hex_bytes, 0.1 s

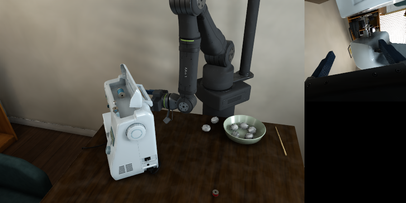R -102 565 938, -90 9 43, -43 1 -90, 110. Camera 726, -4 53 85, 100 8 0

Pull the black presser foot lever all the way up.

7F17F97F8800800800014
